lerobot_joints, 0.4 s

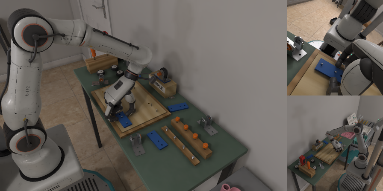R joints -4 16 108 -39 114 149, 422 -5 17, -1 -8 -100, -100 1 1, 19, tips 24 39 155, 24 94 156, 9 64 89, -14 61 79, -31 59 72. Torso joints 356. Base. Camera 185 -621 665, 39 68 -62, 85 -52 -3
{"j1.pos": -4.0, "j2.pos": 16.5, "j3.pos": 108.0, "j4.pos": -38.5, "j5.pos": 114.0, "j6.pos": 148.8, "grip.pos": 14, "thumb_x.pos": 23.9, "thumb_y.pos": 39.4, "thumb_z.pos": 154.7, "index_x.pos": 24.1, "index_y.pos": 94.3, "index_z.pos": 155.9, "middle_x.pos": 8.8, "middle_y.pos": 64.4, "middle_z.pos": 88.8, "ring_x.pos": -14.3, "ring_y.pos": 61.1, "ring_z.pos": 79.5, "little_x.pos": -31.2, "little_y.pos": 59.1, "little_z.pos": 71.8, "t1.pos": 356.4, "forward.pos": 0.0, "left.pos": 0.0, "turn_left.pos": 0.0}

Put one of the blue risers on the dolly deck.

{"j1.pos": -3.9, "j2.pos": 15.7, "j3.pos": 107.4, "j4.pos": -39.7, "j5.pos": 116.0, "j6.pos": 147.6, "grip.pos": 16, "thumb_x.pos": 23.7, "thumb_y.pos": 36.3, "thumb_z.pos": 154.8, "index_x.pos": 24.0, "index_y.pos": 96.8, "index_z.pos": 156.1, "middle_x.pos": 8.8, "middle_y.pos": 64.4, "middle_z.pos": 88.7, "ring_x.pos": -14.5, "ring_y.pos": 61.4, "ring_z.pos": 79.2, "little_x.pos": -30.6, "little_y.pos": 59.1, "little_z.pos": 71.8, "t1.pos": 356.4, "forward.pos": 0.0, "left.pos": 0.0, "turn_left.pos": 0.0}
